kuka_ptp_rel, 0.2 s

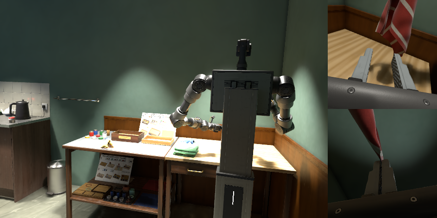R joints 35 13 -31 135 0 -84 -144, 580 -112 1352, 95 25 -19, -22 97 14, 2. L joints 23 34 -47 91 -22 16 34, 540 77 1044, 42 -90 -10, -91 -42 0, 34. Torso joints 943. Base. Camera -1503 40 1423, 95 29 -12, 29 -96 3

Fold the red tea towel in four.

R: PTP_REL {A1 -0.04, A2 -0.04, A3 0.03, A4 -0.10, A5 0.17, A6 0.10, A7 -0.21}
R: GRIP(3.4)
L: PTP_REL {A1 4.13, A2 -2.91, A3 -1.62, A4 -5.86, A5 -2.37, A6 3.47, A7 -0.78}
L: GRIP(32.5)
